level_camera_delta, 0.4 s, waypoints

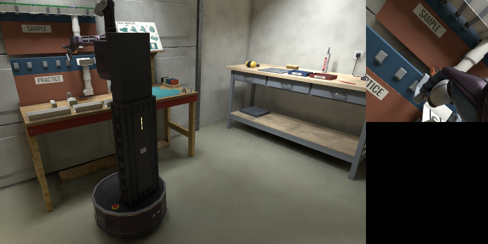R -890 184 1936, -28 89 36, -54 -45 71, 0, tips 13 34 103, 20 43 106, 5 44 104, -8 36 47, -18 35 43. Base. Camera 1301, 0 36 93, 100 -1 0

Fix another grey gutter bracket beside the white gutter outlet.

R496503501496501502500t509542466i491470479m498477483r500500500l500500500 B500500500
